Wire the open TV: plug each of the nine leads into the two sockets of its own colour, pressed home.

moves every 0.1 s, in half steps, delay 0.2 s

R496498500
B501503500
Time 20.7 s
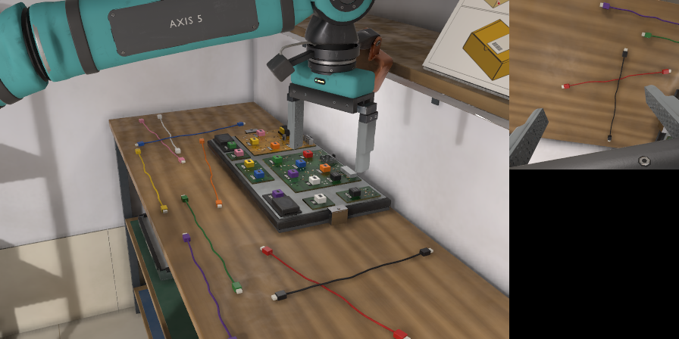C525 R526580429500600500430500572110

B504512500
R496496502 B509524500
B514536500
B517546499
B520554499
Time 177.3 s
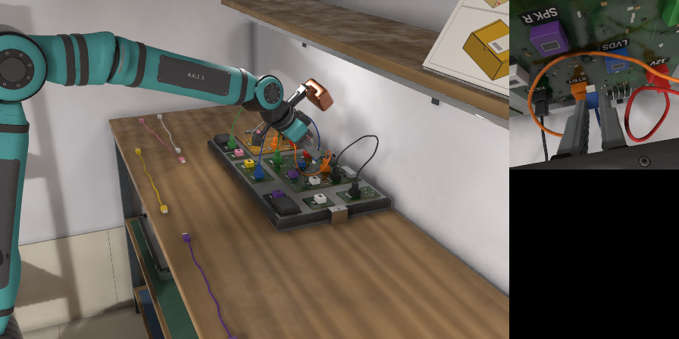C525 R537639572560577523464500593013

R494508508
R494512498
R484506493
R475498489
R474486491
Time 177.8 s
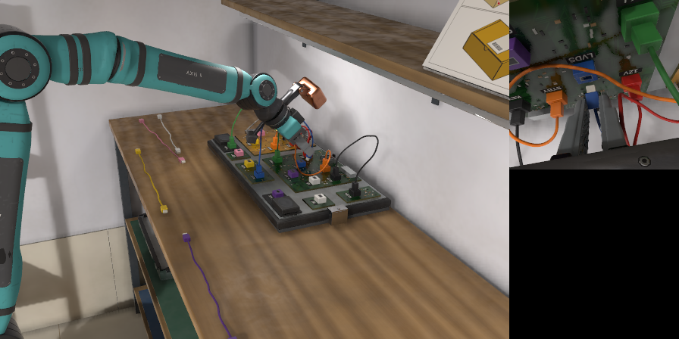C525 R534641577560577523464500593013

R480478493
R478480491500500502507
R474484491
R478494491500500500500
R486500495
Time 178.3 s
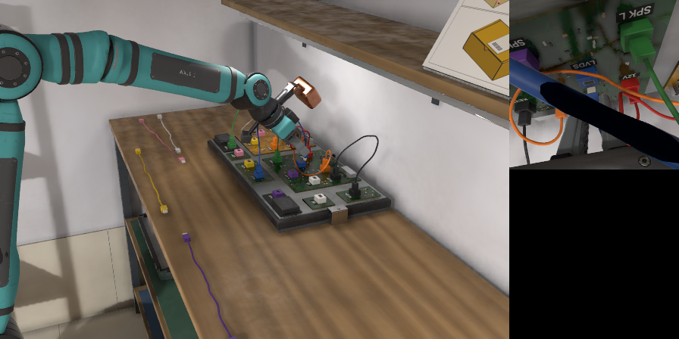C525 R530638575560577523464500593013

R494506498
R496510498
R498510498
hold
hold
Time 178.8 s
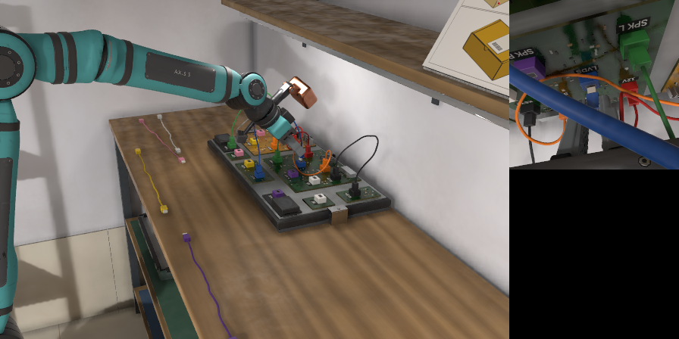C525 R529639574560576523464500593013

R498500500
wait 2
R500502500495500512490
R502504500491500522500
R502512500491500524500
R502520500
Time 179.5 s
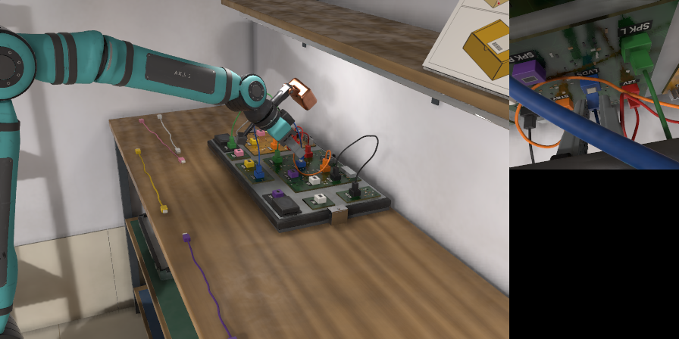C525 R529640574557579522464500593013

R498520500500500500500
R496520498505500486500
R496520498509500478500
R496520498509500476500
R496518498509500474500
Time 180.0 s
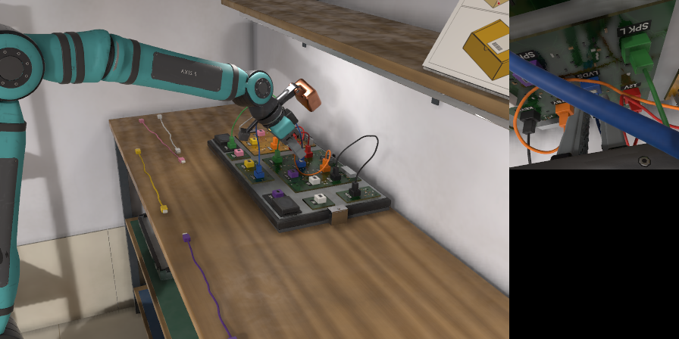C525 R529641574558578522464500593013

R496512498507500478500
R498508500500500498500
R500504500493500520500
R500502502491500526500
hold
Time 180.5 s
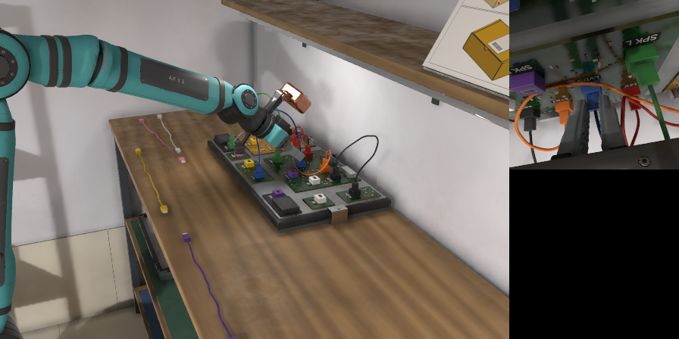C525 R528642574565572525464500593013

hold
hold
R500502500
hold
R500502500500500502517
R500500500
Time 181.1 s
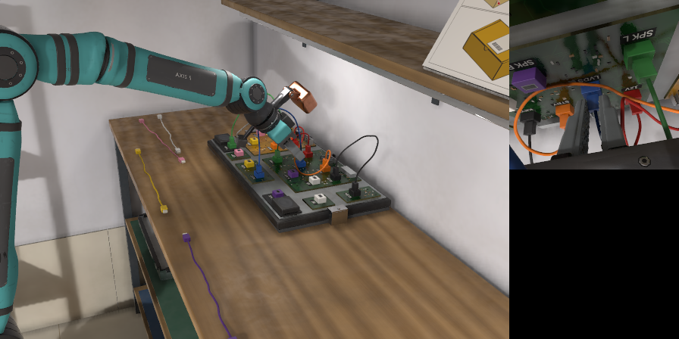C525 R528642574559577523464500593013

R500496500
R498492498
hold
R496492496
R494488496
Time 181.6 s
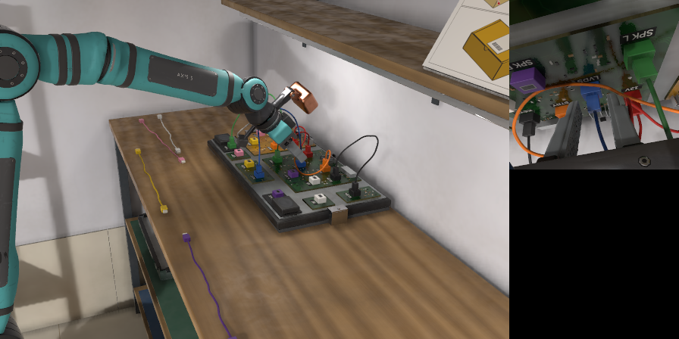C525 R529642574559578523464500593030

R492484496
R492482496
R492484496
R492484494
R492484494
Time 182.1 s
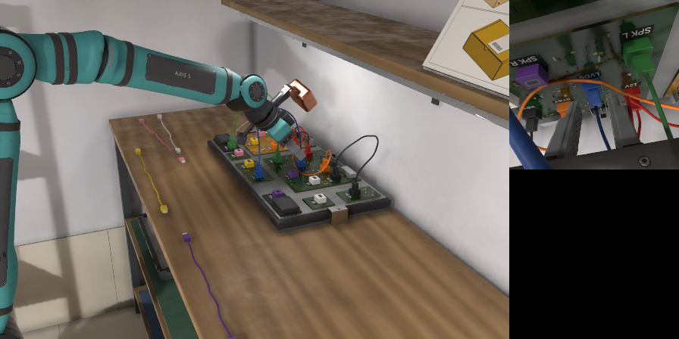C525 R528639574559578523464500593030

R492482494
R492486494
R490492493
R490502493
R490506493
